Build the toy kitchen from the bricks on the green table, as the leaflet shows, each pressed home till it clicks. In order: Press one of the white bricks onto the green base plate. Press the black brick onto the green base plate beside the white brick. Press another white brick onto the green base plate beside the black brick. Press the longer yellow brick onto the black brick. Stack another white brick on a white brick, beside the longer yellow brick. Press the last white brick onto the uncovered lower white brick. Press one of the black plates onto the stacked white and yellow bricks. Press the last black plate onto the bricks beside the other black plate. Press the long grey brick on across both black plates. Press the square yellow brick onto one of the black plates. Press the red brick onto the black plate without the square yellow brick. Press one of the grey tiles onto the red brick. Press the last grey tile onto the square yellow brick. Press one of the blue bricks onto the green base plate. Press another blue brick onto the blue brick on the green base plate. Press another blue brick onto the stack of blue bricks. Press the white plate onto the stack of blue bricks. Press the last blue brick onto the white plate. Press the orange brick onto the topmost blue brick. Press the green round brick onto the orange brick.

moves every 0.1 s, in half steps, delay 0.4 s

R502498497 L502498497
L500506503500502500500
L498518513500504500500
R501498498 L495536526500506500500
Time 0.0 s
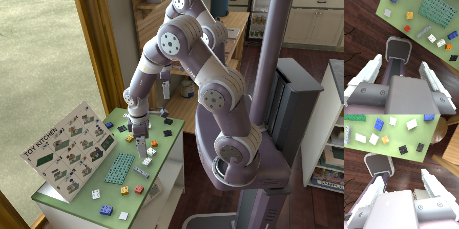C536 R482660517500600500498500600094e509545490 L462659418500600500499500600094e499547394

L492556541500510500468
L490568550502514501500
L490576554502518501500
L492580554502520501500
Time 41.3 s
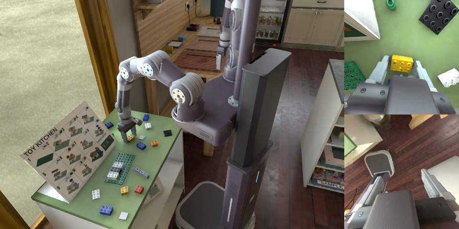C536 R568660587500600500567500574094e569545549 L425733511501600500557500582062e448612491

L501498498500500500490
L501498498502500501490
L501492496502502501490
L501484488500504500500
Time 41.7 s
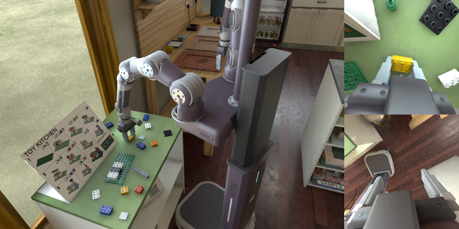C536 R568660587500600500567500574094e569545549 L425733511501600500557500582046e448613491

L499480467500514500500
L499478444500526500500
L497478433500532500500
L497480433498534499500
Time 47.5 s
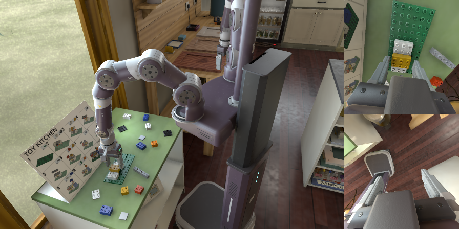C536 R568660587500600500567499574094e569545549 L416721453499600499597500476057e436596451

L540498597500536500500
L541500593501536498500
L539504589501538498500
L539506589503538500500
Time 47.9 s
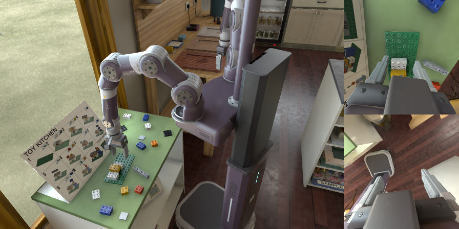C536 R568660587500600500567499574094e569545549 L422719471500600499590500456062e440594466

L540510587503538500500
L539510586501538498500
L539510589501538498500
L538510590503538500500
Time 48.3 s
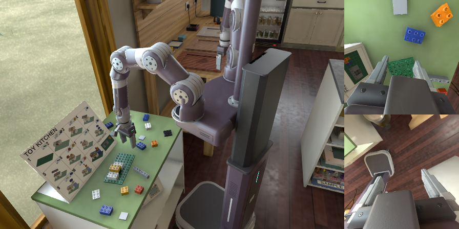C536 R568660587500600500567499574094e569545549 L431720491500600499574500433062e447595481

L538510593503536500500
L539506596503536500500
L538504593501534498500
L533504587501528498500
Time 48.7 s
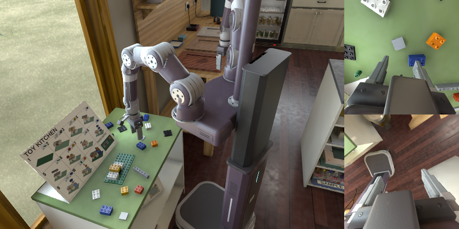C536 R568660587500600500567499574094e569545549 L438722508500600499555499416062e453598492

L524506565503520500500
L516506542503512500500
L507502520
L502500504502502501500
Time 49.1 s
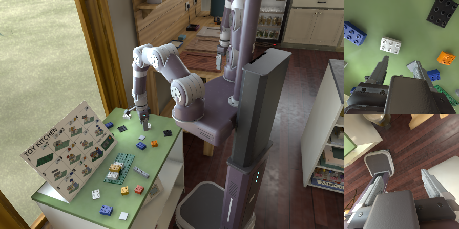C536 R568660587500600500567500574094e569545549 L447724531500600499529499404062e464604505

hold
L500498497
hold
hold
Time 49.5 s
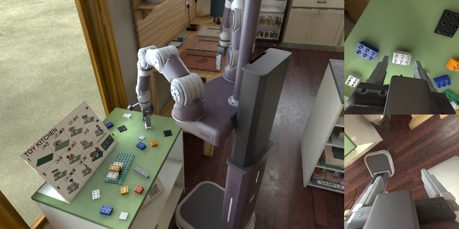C536 R568660587500600500567500574094e569545549 L449725537500600499524500403062e467607508

hold
L498498496
hold
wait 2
L501512498501502498500
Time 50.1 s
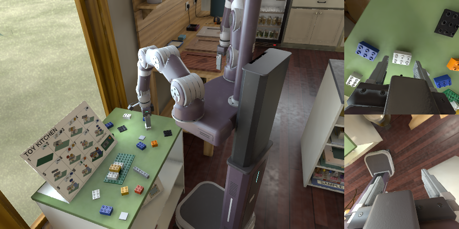C536 R568660587500600500567500574094e569545549 L449725537499600500523500403062e467606508

L501524498
L500524497
L500520497500500500500
L501516498
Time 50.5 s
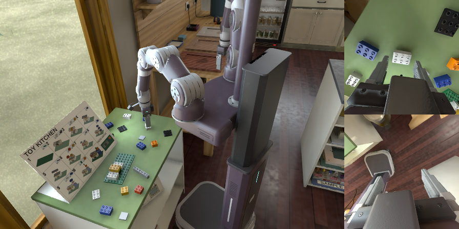C536 R568660587500600500567500574094e569545549 L449725537499600500523500403062e467606508

L501514498
L500508497
L500504497
hold
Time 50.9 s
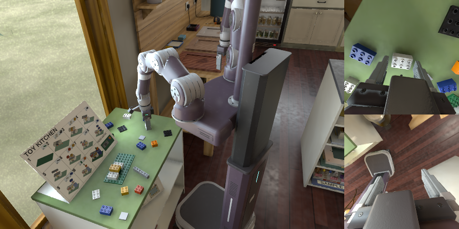C536 R568660587500600500567500574094e569545549 L449731537500600500522500403062e466612508

hold
L501498498500500500460
L501498498500500500460
L500498497500500500460
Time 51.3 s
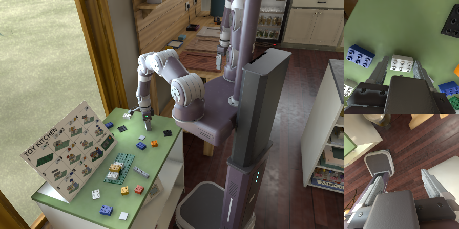C536 R568660587500600500567500574094e569545549 L449733537500600500522500403062e466614508

L500498497500500500490
L500496497500500500490
L499490494500500500490
L497486488500498500500
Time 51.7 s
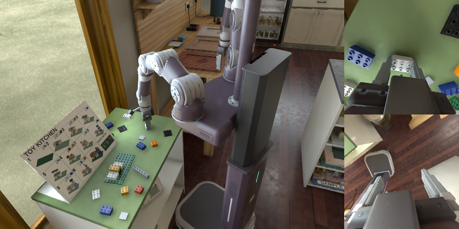C536 R568660587500600500567500574094e569545549 L449733537500600500522500403046e466614508

L489482467500492500500
L482478444500486500500
L473474425500478500500
L468474409500472500500
L465474402500468500500
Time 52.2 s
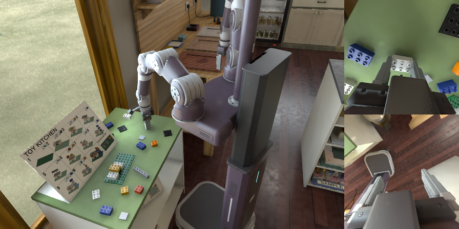C536 R568660587500600500567500574094e569545549 L448731535500600500524500403046e465610507

L467474401498466499500
L468476402498466499500
L467480401497466500500
L467482401497464500500
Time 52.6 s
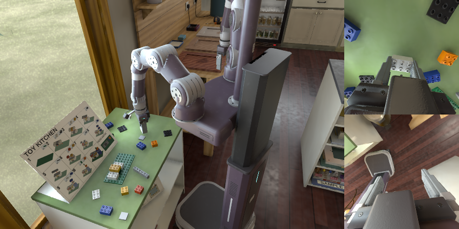C536 R568660587500600500567500574094e569545549 L442725518500600501541501409046e457601497

L468484402497464500500
L465488402500464500500
L465492402500464500500
L464492401497464500500
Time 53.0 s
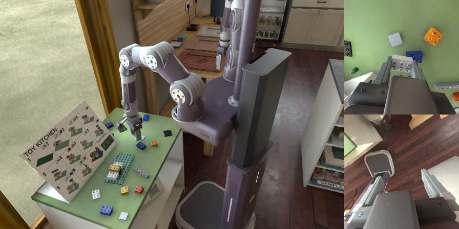C536 R568660587500600500567500574094e569545549 L435721497500600500563500422046e448595483

L464494401497464500500
L462496400500466500500
L459498400499468502500
L459500407497470500500
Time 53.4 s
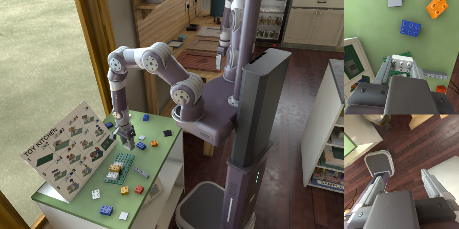C536 R568660587500600500567500574094e569545549 L428719478501600501580500440046e443593471

L463502415497474500500
L472506437499482502500
L481508459499490502500
L491504478
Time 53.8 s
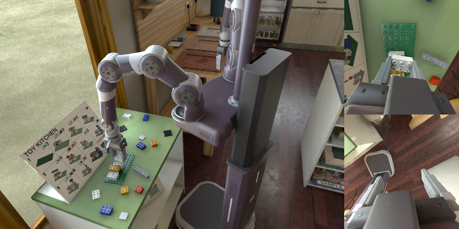C536 R568660587500600500567500574094e569545549 L418718454500600501594500465046e436593450

L498500493499498502500
hold
L501498498500500500500
hold
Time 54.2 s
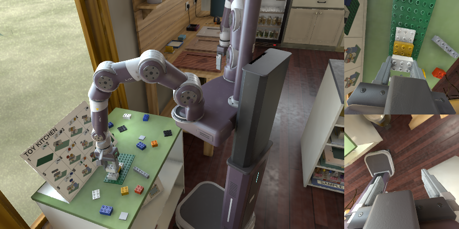C536 R568660587500600500567500574094e569545549 L413719443500600500597500476046e435596443

hold
L503504500
L503512500
L501516498
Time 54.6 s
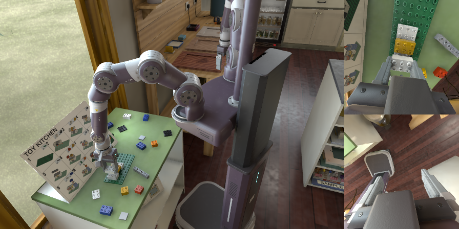C536 R568660587500600500567500574094e569545549 L412719442500600500597500477046e435596442

L501516498
L502512501
L503512502
L502512501
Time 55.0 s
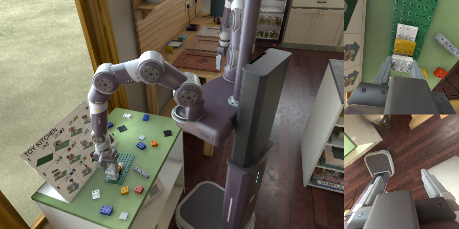C536 R568660587500600500567500574094e569545549 L413721442500600500597500477046e434598442

L502512501
L503518500
L506530499
L506534499
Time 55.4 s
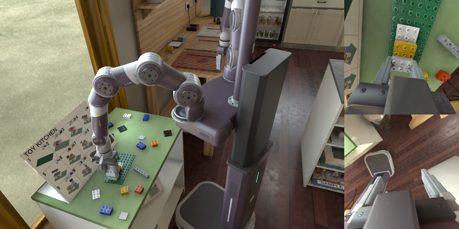C536 R568660587500600500567500574094e569545549 L413725442500600500597500477046e434601442

hold
L504522498
L504512498
L503510500
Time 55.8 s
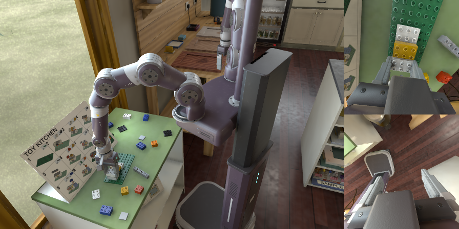C536 R569660587500600500567500574094e569545549 L412725442500600500597500477046e434602442

hold
hold
hold
L503502500
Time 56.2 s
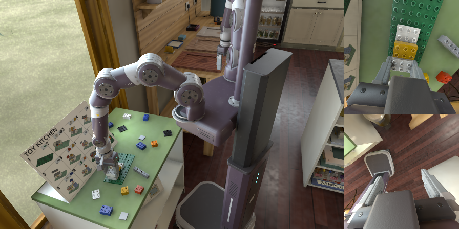C536 R568660587500600500567500574094e569545549 L412725442500600500597500477046e434602442

L503496500
L503494500
hold
L503502500
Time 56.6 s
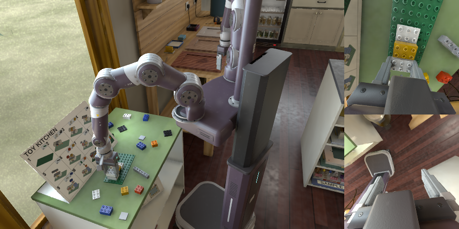C536 R568660587500600500567500574094e569545549 L412725442500600500597500477046e434601442

L503510500
L503518500
L506526499
L506524499
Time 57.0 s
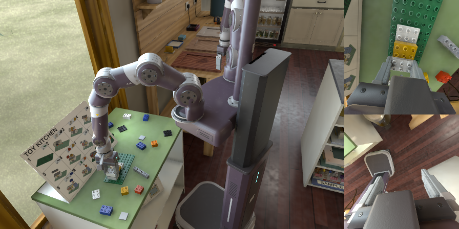C536 R568660587500600500567499574094e569545549 L413725442500600500597500477046e434601442

hold
L504514498
L503504500
L503502500
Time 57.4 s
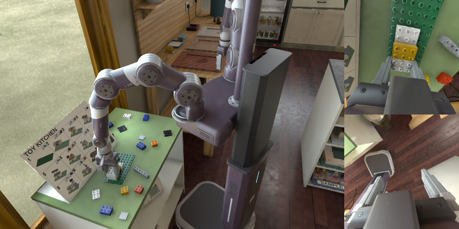C536 R569660587500600500567500574094e569545549 L413726442500600500597500477046e433603442

hold
hold
L501502498500500500511
hold
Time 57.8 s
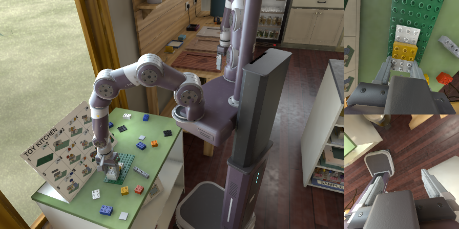C536 R568660587500600500567500574094e569545549 L413726442500600500597500477046e434602442

hold
hold
L503494500
L503480500
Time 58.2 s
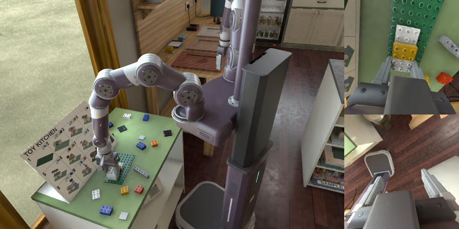C536 R568660587500600500567500574094e569545549 L413726442500600500597500477052e434602442

L502466501
L498466503
L492472511
L477474528
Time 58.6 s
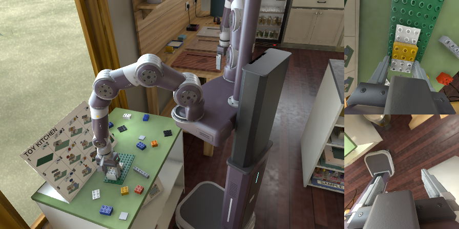C536 R568660587500600500567499574094e569545549 L413726442500600500597500477057e434601442

L467476541
L468486536
L476496522
L486500509
